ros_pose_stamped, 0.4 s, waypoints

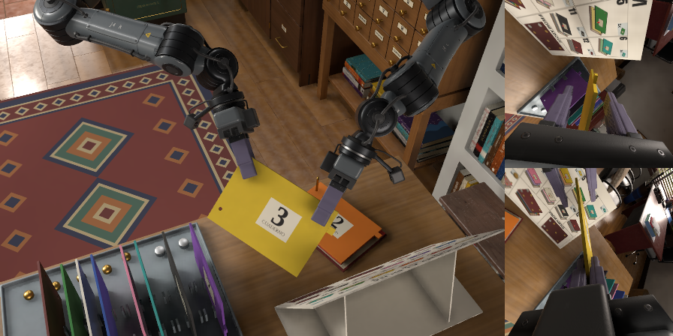R 585 -57 331, 71 28 -64, 70 -22 68, 9. L 664 77 289, 52 -48 -71, 71 -21 67, 50. Base. Camera 1271 -58 1081, -68 1 -73, 3 100 -2
right_pose: {position: {x: 0.5853, y: -0.0573, z: 0.3311}, orientation: {x: 0.674, y: 0.606, z: 0.395, w: 0.150}}
right_gripper: {position: 0.0090}
left_pose: {position: {x: 0.6643, y: 0.0768, z: 0.2886}, orientation: {x: 0.773, y: 0.506, z: 0.092, w: 0.371}}
left_gripper: {position: 0.0502}
base: {forward: 0.0000, left: 0.0000, turn_left: 0.000}

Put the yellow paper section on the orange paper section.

right_pose: {position: {x: 0.5852, y: -0.0568, z: 0.3317}, orientation: {x: 0.674, y: 0.605, z: 0.397, w: 0.150}}
right_gripper: {position: 0.0000}
left_pose: {position: {x: 0.6679, y: 0.0747, z: 0.2845}, orientation: {x: 0.772, y: 0.506, z: 0.094, w: 0.372}}
left_gripper: {position: 0.0102}
base: {forward: 0.0000, left: 0.0002, turn_left: 0.000}
